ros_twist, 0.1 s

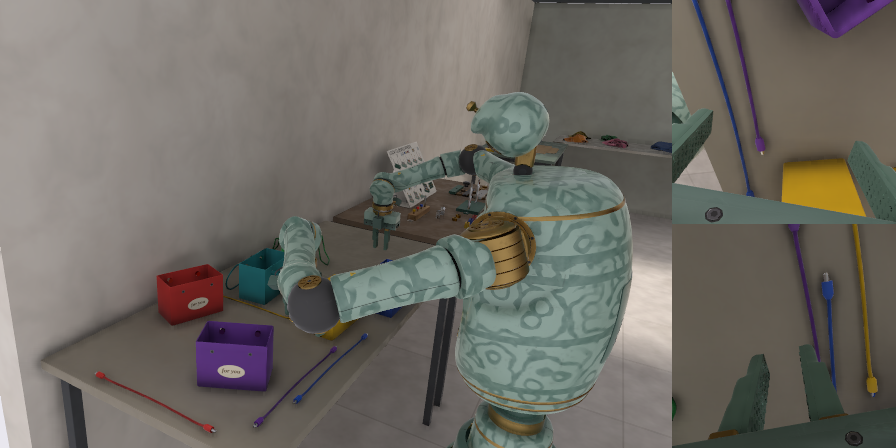R 537 -409 97, 0 -10 -99, -100 -4 1, 26. L 475 184 107, -4 -8 -100, 93 -38 -1, 110. Base. Camera -55 1086 688, 43 -85 -31, -88 -47 6

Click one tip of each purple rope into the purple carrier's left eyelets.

right_twist: {linear: {x: -0.063, y: -0.264, z: -0.056}, angular: {x: -0.15, y: 0.00, z: -0.04}}
right_gripper: {position: 0.026}
left_twist: {linear: {x: -0.112, y: -0.167, z: -0.084}, angular: {x: -0.06, y: -0.01, z: 0.80}}
left_gripper: {position: 0.110}
cmd_vel: {linear: {x: 0.000, y: 0.000}, angular: {z: 0.00}}
